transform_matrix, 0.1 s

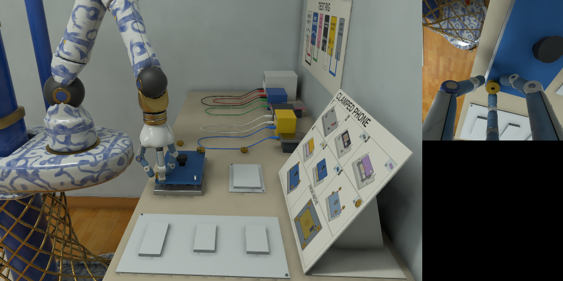R 355 -148 57, 1 0 -100, 98 -20 1, 32, tips 0 -24 146, 21 12 146, -21 12 146. Base. Camera 532 -991 505, -4 92 -38, 100 4 -1
matrix: 0.202 0.979 0.010 0.355 0.979 -0.202 0.005 -0.148 0.007 0.009 -1.000 0.057; gripper: 0.032; thumb: 0.000 -0.024 0.146; index: 0.021 0.012 0.146; middle: -0.021 0.012 0.146
base: 0.000 0.000 0.000

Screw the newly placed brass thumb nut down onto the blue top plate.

matrix: -0.283 0.959 0.006 0.355 0.959 0.283 0.009 -0.148 0.007 0.008 -1.000 0.058
